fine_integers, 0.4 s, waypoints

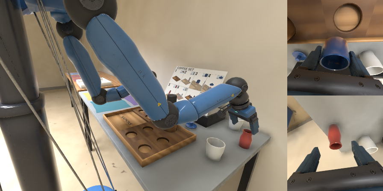R 687 -369 921, 48 -13 -87, 26 97 0, 82. L 549 69 887, 33 -9 -94, 26 97 0, 69. Base. Camera -14 -579 1233, 53 80 -30, 84 -55 2
68652,-36917,92054,3412,25999,-903,8215,54907,6895,88696,3647,27693,-662,6858,0,0,0

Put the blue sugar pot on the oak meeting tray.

68665,-36972,92017,3438,26007,-885,8215,50407,9256,88001,3657,27793,-585,6272,-14,2,-1
